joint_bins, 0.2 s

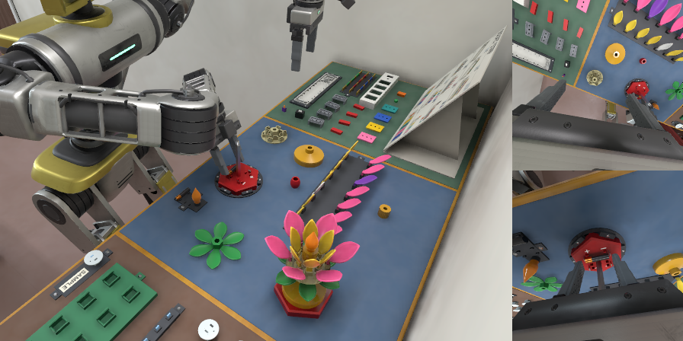R joints 87 -13 -108 107 -115 91 -44, 289 93 48, 40 -9 -91, 21 98 0, 52. L joints -22 129 27 109 -56 79 -147, 388 308 260, 0 0 -100, 0 -100 0, 110. Torso joints 391. Base. Camera 607 -522 633, -28 69 -66, 92 39 1

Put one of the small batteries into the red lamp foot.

128 128 128 128 128 128 128 46 128 128 128 128 128 128 128 255 128 128 128 128
